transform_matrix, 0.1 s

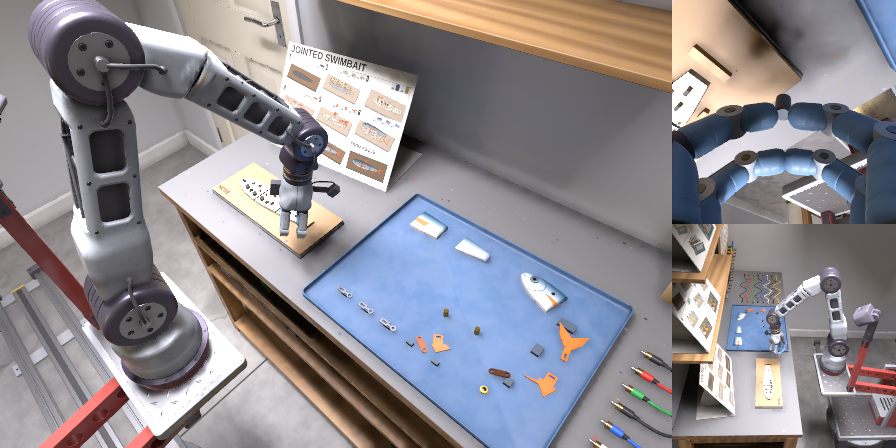R 659 -12 86, -19 15 -97, -65 -76 1, 6, tips 19 -11 131, 18 11 131, -18 6 129, -18 -5 129. Base. Camera 290 -616 806, 44 54 -72, 70 -71 -9
matrix: 0.736 -0.650 -0.189 0.659 -0.634 -0.760 0.146 -0.012 -0.238 0.012 -0.971 0.086; gripper: 0.006; thumb: 0.019 -0.011 0.131; index: 0.018 0.011 0.131; middle: -0.018 0.006 0.129; ring: -0.018 -0.005 0.129
base: 0.000 0.000 0.000

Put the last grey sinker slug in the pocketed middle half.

matrix: 0.690 -0.702 -0.178 0.673 -0.679 -0.712 0.176 0.050 -0.250 0.000 -0.968 0.086; gripper: 0.000; thumb: 0.019 -0.005 0.128; index: 0.018 0.001 0.125; middle: -0.018 0.000 0.125; ring: -0.018 0.000 0.126
